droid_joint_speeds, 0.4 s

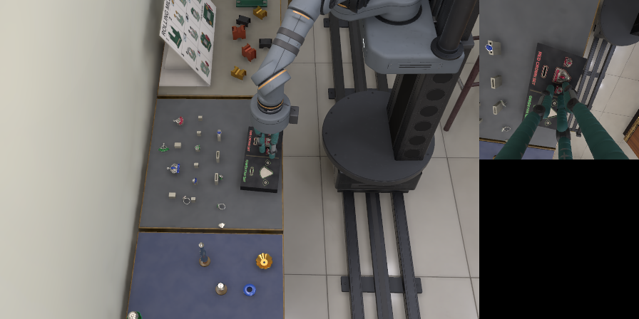R joints -16 -43 47 73 -19 70 -103, 440 435 33, 0 0 -100, -60 -80 0, 22. Torso joints 624. Base. Camera 470 1315 1345, 3 -54 -84, -100 -1 -3

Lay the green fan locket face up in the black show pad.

[-0.09, 0.11, -0.16, -0.10, -0.11, 0.33, -0.14, 0.83, 0.000, 0.000, 0.000, 0.000]
